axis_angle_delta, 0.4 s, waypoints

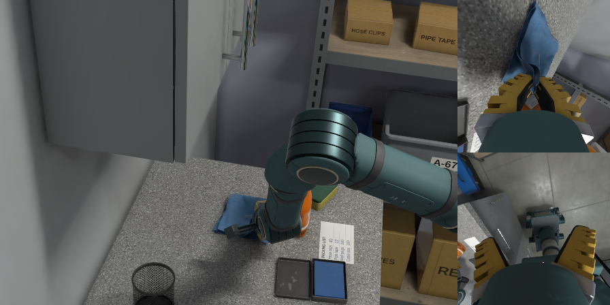R 459 75 248, 0 0 -100, 0 -100 0, 87. L 219 617 54, 70 31 -64, 56 32 76, 1. Camera -905 384 1058, 78 22 -59, 31 -95 5

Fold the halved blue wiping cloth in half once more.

left position: 0.2 0.1 0.4; rotation: 0.05 -0.49 -0.87 2.3; gripper: 0.1
